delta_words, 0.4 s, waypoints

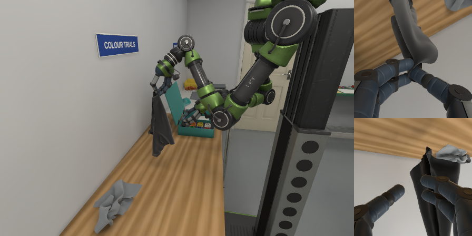R 43 402 937, -78 57 -25, 31 1 -95, 22, tips 0 -20 145, 12 19 147, -12 19 146. L -90 216 841, -33 93 18, -74 -14 -66, 0, tips 0 4 142, 12 -7 145, -12 -8 145. Base. Camera 1494, 0 38 92, 100 0 0

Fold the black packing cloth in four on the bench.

R right 0 open 1t500500500i500500500m500501500 L right 0t500489494i500511495m500512495 B500500500
